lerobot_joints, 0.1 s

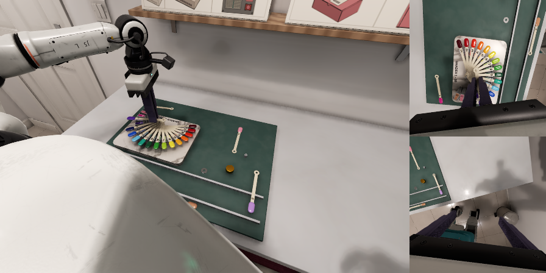R joints 117 42 -79 117 -58 105 -99, 326 -152 301, 0 0 -100, 0 -100 0, 128. L joints 68 93 -68 105 -88 91 -39, 351 503 105, -1 -1 -100, -79 -62 1, 8. Torso joints 391. Base. Camera 128 55 501, 50 48 -72, 69 -73 0
{"right_j1.pos": 116.9, "right_j2.pos": 41.7, "right_j3.pos": -78.8, "right_j4.pos": 116.6, "right_j5.pos": -57.9, "right_j6.pos": 105.4, "right_j7.pos": -98.5, "right_grip.pos": 100, "left_j1.pos": 68.5, "left_j2.pos": 92.7, "left_j3.pos": -67.7, "left_j4.pos": 105.2, "left_j5.pos": -88.2, "left_j6.pos": 90.9, "left_j7.pos": -39.2, "left_grip.pos": 6, "t1.pos": 390.8, "forward.pos": 0.0, "left.pos": 0.0, "turn_left.pos": 0.0}

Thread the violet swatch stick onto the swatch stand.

{"right_j1.pos": 116.9, "right_j2.pos": 41.7, "right_j3.pos": -78.8, "right_j4.pos": 116.7, "right_j5.pos": -57.9, "right_j6.pos": 105.4, "right_j7.pos": -98.6, "right_grip.pos": 100, "left_j1.pos": 67.8, "left_j2.pos": 92.6, "left_j3.pos": -67.1, "left_j4.pos": 100.2, "left_j5.pos": -89.1, "left_j6.pos": 90.3, "left_j7.pos": -29.5, "left_grip.pos": 0, "t1.pos": 390.8, "forward.pos": 0.0, "left.pos": 0.1, "turn_left.pos": 0.0}
